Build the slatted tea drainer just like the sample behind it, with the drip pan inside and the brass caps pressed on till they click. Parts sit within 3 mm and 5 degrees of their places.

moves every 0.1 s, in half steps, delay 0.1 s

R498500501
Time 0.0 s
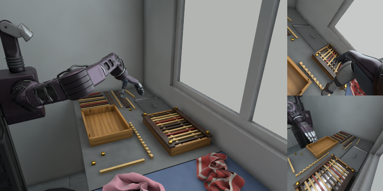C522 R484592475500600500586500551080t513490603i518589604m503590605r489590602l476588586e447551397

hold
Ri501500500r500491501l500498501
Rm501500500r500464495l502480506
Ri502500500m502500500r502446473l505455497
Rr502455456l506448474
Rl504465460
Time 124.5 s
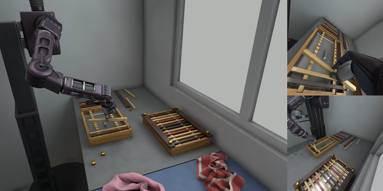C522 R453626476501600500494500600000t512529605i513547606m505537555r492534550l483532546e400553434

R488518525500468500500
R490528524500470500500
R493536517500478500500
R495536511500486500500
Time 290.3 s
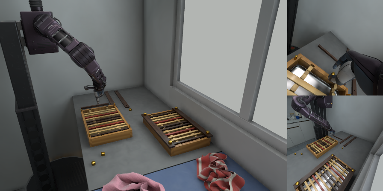C522 R424629543499600502465498594010t512523604i513555605m506537558r492534552l483532547e432543469

R454506601512496504500m499501503r500500502
R458518593512498504500l500500501e505554560
R462534578511498505500m500500502l500500501e501554560
R473550558508498504500r500500501e496548557
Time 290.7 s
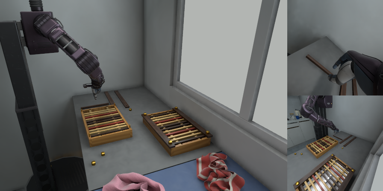C522 R416631562496599510463489592011t512523604i513555605m505537561r492533554l482532549e433554480

R480558538m500500501l500500501e493540546
R491552519m500500501
R496536508502500499500
R500516503
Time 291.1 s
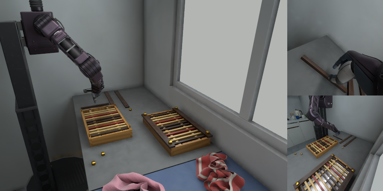C522 R412642569494599513463486592010t512523604i513555605m505537562r492533555l482533550e433562490

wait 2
R498500501
hold
Re489508491
Re477518485
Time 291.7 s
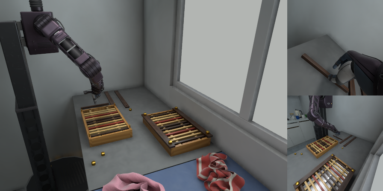C522 R413643569494599513463486592010t512523604i513555605m505537562r492533555l482533550e433562491

Re468524479
Re465524481
Re462526480
Re468520486
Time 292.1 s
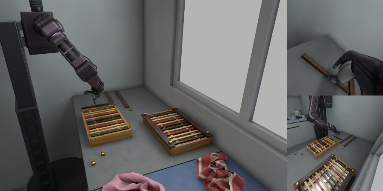C522 R413643569494599513463486592010t512523604i513555605m505537562r492533555l482533550e427566488

hold
hold
hold
R498510501t500498500i500502500
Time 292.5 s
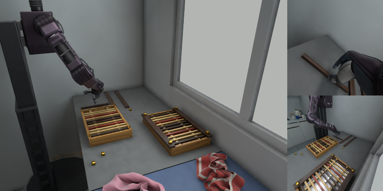C522 R413643569494599513463486592010t512523604i513555605m505537562r492533555l482533550e423569486

R498518504
R496526505500498500500
R498528504
R498526504
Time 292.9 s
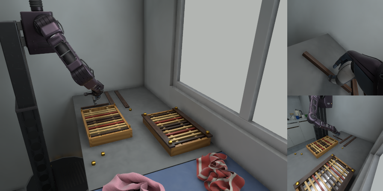C522 R412647569494599513462486591013t512521604i513557605m505537562r492533555l482533550e423570488

R498520504
R497512502
hold
hold
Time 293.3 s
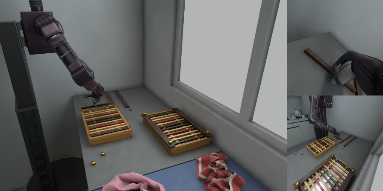C522 R412650570494599513462486591013t512521604i513557605m505537562r492533555l482533550e422572490

hold
Rt501505500i500497500
hold
Rt500505500i500496500
Rt500504500i500496500
Rt500504500i500496500
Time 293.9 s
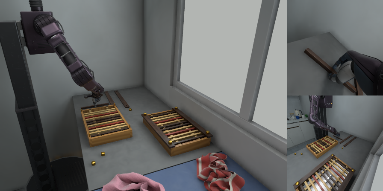C522 R412650570494599513462486591007t513525604i513554605m505537562r492533555l482533550e422572490

Ri500496500
R500500503t500504500i500496500
Rt500504500i501496500
Rt500502499i500498499
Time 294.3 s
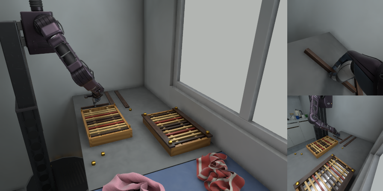C522 R412650570494599513462486591002t513529604i513551605m505537562r492533555l482533550e422572490

Rt500506498i501494498m500500499r500501499l500500499
Rt501510496i502490496m500500497r500500497l501500498
Rt501511496i502489496
Rt501511496m500500497r500500498l501500498
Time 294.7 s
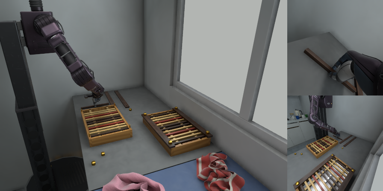C522 R412650570494599513462486591001t513530604i513549605m505537561r492534554l482533549e422572490

Rm500500497r500500498l501500498
Rr500500498
Rm500500497r500500498l500500498
hold
Rm500500498r500500498
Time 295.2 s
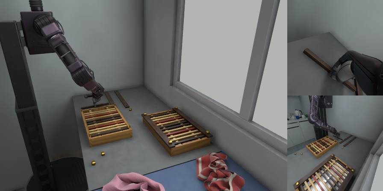C522 R412650570494599513462486591000t513530604i514549605m506537557r492533551l483533546e422572490

Rl501499500
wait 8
R498482501
R500462500
R502434496
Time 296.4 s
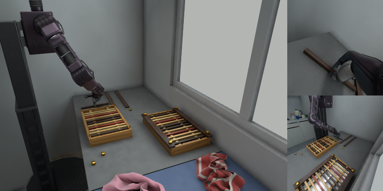C522 R412649570494599513462486591000t513530604i514549605m506537555r492533549l483532546e422572490

R505416487499500498500
R514412468
R524420447497498500500
R533444425496498501500
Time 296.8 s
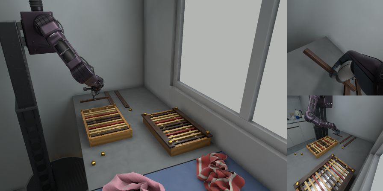C522 R414634567495599513462486591000t513530604i514549605m506537555r492533549l483532546e425565482

R540466411496498501500
R545488404496498501500
R544500406496498501500
R539516416496498501500
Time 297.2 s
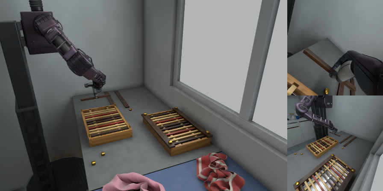C522 R421626550495599510461489591000t513530604i514549605m506537555r492533549l483532546e427551470

R530528432
R517538461
R507536485497500500500
R500524500
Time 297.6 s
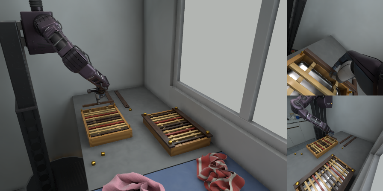C522 R427631536494599508460490591000t513530604i514549605m506537555r492533549l483532546e425548465

R500510503
hold
hold
hold
hold
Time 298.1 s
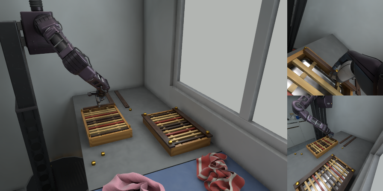C522 R428634535494600507460491591000t513530604i514549605m506537555r492533549l483532546e424550466

hold
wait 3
R500502500504504492500
R502506499508508487500
R500512497505508489500
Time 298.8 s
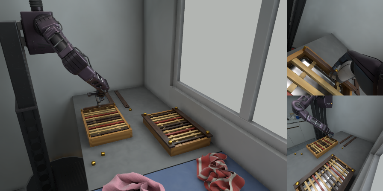C522 R428635535498600509461491592000t513530604i514549605m506537555r492533549l483532546e424549465

R499516498
R496514501
R494510502500500503500
R496506501499500506500
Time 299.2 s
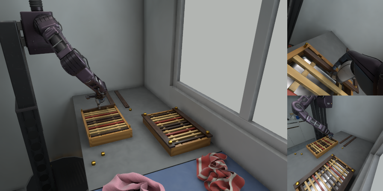C522 R428637535501599511464491593000t513530604i514549605m506537555r492533549l483532546e423550465

R498506501497500507500
R499508506496500505500
R499510508498500504500
R500510503
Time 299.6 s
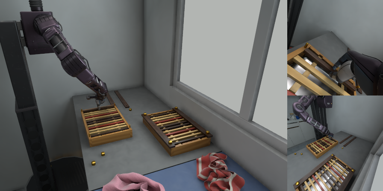C522 R427639535497600509464490593000t513530604i514549605m506537555r492533549l483532546e423552466

R500510500
R500508500
hold
hold
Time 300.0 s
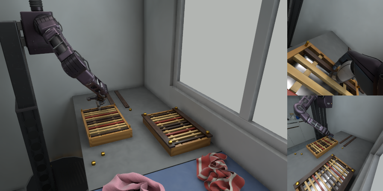C522 R428641535496600509464490593000t513530604i514549605m506537555r492533549l483532546e422554467

R498500501
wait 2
Rt501505498i501495498l499500500
Rt501500500i500499500l500500501
Rt500498500i500502500l501500500
Rt500497500i500502500l501500500
Rt500498500i500502500
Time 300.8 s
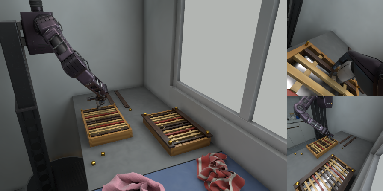C522 R428641535496600509464490593002t513529604i514551605m506537555r492533549l483532546e422554467

hold
hold
Rt500498500
R500492500
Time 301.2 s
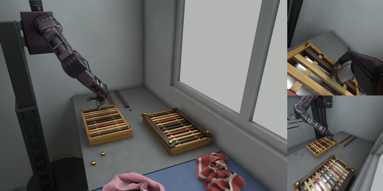C522 R428641535496600509464490593003t513529604i514551605m506537555r492533549l483532546e422554467

R500478500t499497501i499502500
R498460501
R498442504i499500500m500500501r500500501l500500501
R498440504t500499500m500499503r500500503
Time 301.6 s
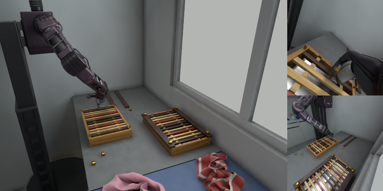C522 R428636535497600509464490593006t512526604i513553605m506537555r492533549l483532546e423551465

R500450503i500501500m500498504l500501503
R498468501r500499502
Rm500499503r499500502
Rl500500502
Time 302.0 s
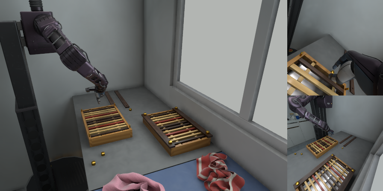C522 R428627535497600509464490593006t512525604i513554605m506535559r492533552l483532548e424544462

hold
Rm500501501r500500502l500500501
Rt500499500m499502502
Rt500496501i500505501m499502505
Rt500485502i501514502m499505520
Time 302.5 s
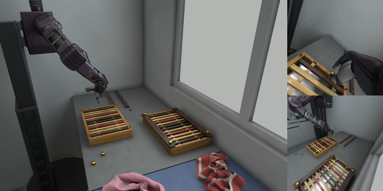C522 R428627535496600509464490593007t512525604i513554605m505536561r492533555l482532550e424544462

Rt500474501i503526501m499524537
Rt500469499i506529499m498544539r500501501
Rt500476497i505521497m500545525
R500498503i505511497m502534508
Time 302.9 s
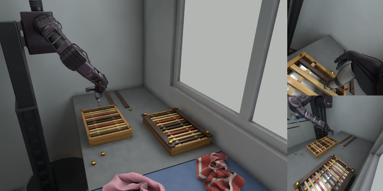C522 R428627535496600509464490593062t512498605i517582606m503564603r492533555l482532550e424544462

Ri502504499m502517500
hold
hold
R499486508500504500500t500505501i500493501m500494500
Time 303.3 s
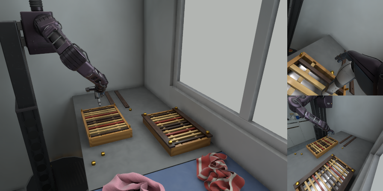C522 R428627535496600509464490593080t512489603i520589604m505589605r492534556l482532550e424544462

R500474517500510500500t500512501i500488501m500488500
R501472533497522500500t500516501i500487500m500488500
R503476549497532500500t500513500i500489500m500488500
R501482560497538500500t500512500i500488500m500488500
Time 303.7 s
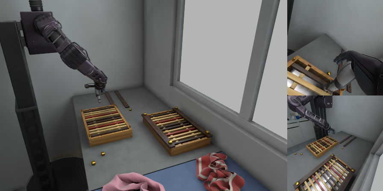C522 R428623539497600508473491596062t512502604i520576605m505578605r492534556l482532550e425542462

R502488562497540500500t500506500i500494500m500490500
R503494564497542500500t500506500i500495500m500495500
R505498563497544500500i500499500m500499500
R505500563497544500500t501508500i500497500m500498500r500500499l500501499
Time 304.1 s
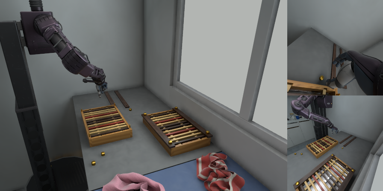C522 R429621551500600507500493600044t512511604i520568605m505568605r492534556l482532550e424549465

R505500563497542500500t500501500i500499500l500501500
R505498563499542498500t501505500i500496500m500495500l500500499
R505498560500542500500t500498500i501500500m500499500r500500501l500500501
R505500560498542501500t500498500m500501500
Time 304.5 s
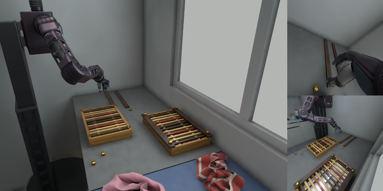C522 R430621563501600505529495596037t513515604i520565605m505565605r492534555l482533549e418563472

R504500561497542500500i500501500
R503500564497542500500e470560572
R505500563497542500500e471554577
R505500563498540501500
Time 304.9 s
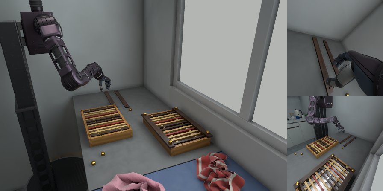C522 R432621575502600504555496584041t513513604i520566605m505566605r492534556l482533550e411576485

R504500561498540501500
R504502561498540501500
R503508559498540501500
R504516558498538501500
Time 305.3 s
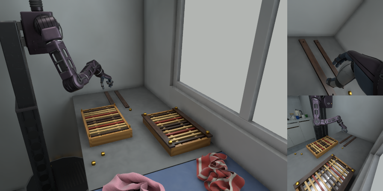C522 R433621586501600502576498565041t513513604i520566605m505566605r492534556l482533550e405585501

R504526554498536501500
R503540549498534501500
R502556545498530501500
R501568533498522501500
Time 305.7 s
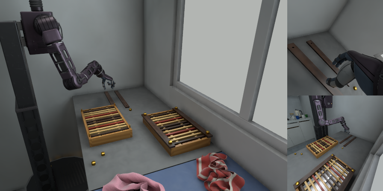C522 R434627597500600501589500545041t513513604i520566605m505566605r492534556l482533550e399589518

R501572522500514500500
R498564511
R499550506500502500500e498498511
R498528501e503498505
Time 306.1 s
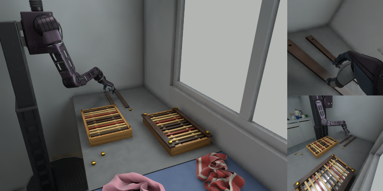C522 R434641601500600500593500537041t513512604i520566605m505566605r492534556l482533550e395589526

Re503500500
hold
hold
hold
R500510500
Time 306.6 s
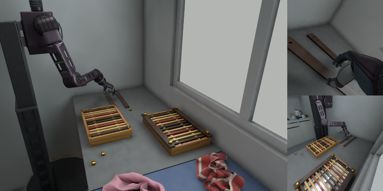C522 R434643601499600500593501537041t513512604i520566605m505566605r492534556l482533550e395589526

R500520500499502498500
R498526501
R498526501
R498524501
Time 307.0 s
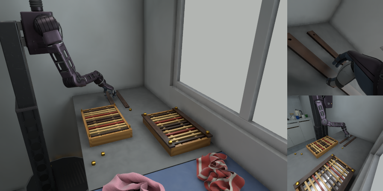C522 R434647600500600500593500536041t513512604i520566605m505566605r492534556l482533550e395589527

R498520501
R500512503
hold
hold
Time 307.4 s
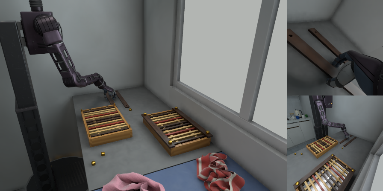C522 R434650601500600500593500536041t513512604i520566605m505566605r492534556l482533550e394589528

R500500500
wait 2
Rt500505500i500495500m500495500
hold
Rt500505500i500495500m500495500
Rt500504500i500495500m500495500
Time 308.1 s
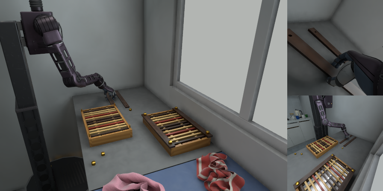C522 R434650601500600500593500536033t513516604i520562605m505562605r492534556l482533550e394589529

R498500501t500504500i500495500m500495500
Rt500504500i500495500m500495500
Rt500499500i500500499m500497500
Rt500505499i500498499m500498499r500500499
Rt501510498i499496499m500497498r500500498l500500498
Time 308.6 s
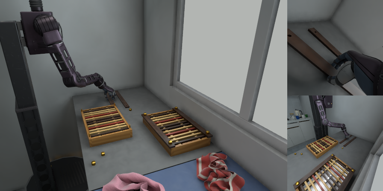C522 R434650601500600500593500536028t513517605i520558605m505558606r492534556l482533550e394589529

Rt501514497i499494499m500496498r500500497l501500498
Rm500495498
Rm500494498r500500498l501500498
Ri500493498r500500498
Ri500493499r500500498l500500498
Rr500500498l500500498
hold
Rr500500498l501499499
hold
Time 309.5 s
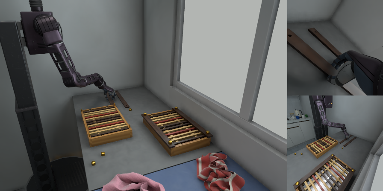C522 R434650601500600500593500536025t513519604i520557605m505558605r492533550l483533545e394589529

hold
hold
hold
hold
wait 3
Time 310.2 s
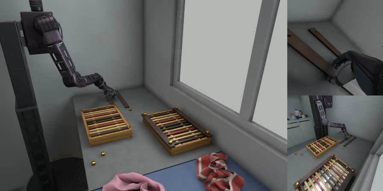C522 R434650601500600500593500536025t513519604i520557605m505558605r492533550l483532545e394589529

hold
R498482501
R498460501
R500432500
R501410494e512500479
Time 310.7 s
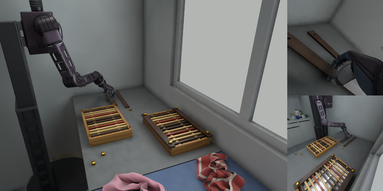C522 R434645601500600500593500536025t513519604i520557606m505558605r492533550l483532545e394589528

R506400481e518498470
R514404461
R524430434
R533460411e494502426
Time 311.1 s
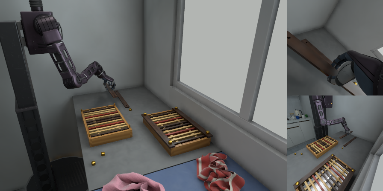C522 R436627595500600500593500536025t513519604i520557606m505558605r492533550l483532545e397589522

R537484396500498500500e484502416
R540496394
R540500394
R540500394
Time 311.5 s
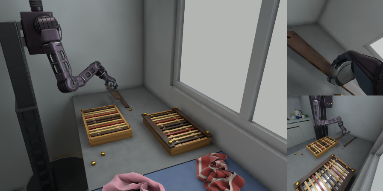C522 R444624575500600500593500537025t513519604i520557606m505558605r492533550l483532545e396589506

R538500395
R538500395
R539500396
R541500395
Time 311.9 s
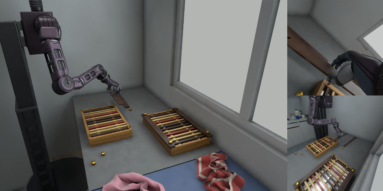C522 R451624554500600500593500537025t513519604i520557606m505558605r492533550l483532545e398583487

R539500396e515440414
R539502399499498498500
R537504403
R534508410
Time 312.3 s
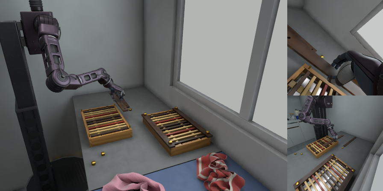C522 R459624533500600500593500538025t513519604i520557606m505558605r492533550l483532545e400572470

R530512415
R529516423
R521522443
R513526466
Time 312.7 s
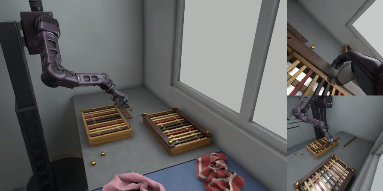C522 R465627516501600500593499538025t513519604i520557606m505558605r492533550l483532545e401562460

R505518487
hold
hold
hold
hold
